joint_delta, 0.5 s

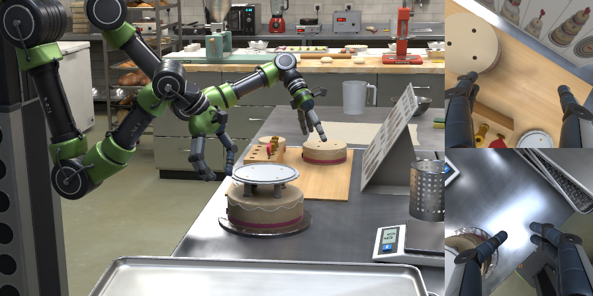R joints 6 7 133 23 -100 129, 519 -249 210, 26 -22 -94, -64 -76 0, 36, tips 0 -27 145, 12 26 147, -12 26 146. L joints 28 32 80 44 -93 91, 682 439 136, 32 9 -94, 41 -91 6, 126, tips 0 75 145, 12 -74 147, -12 -74 147. Torso joints 646. Base. Camera 849 -1681 656, -21 94 -26, 98 21 -2

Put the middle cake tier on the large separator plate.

R500500500500500500501t500500500i500500500m500500500 L577624247478588392500t500500500i500500500m500500500 B500500500
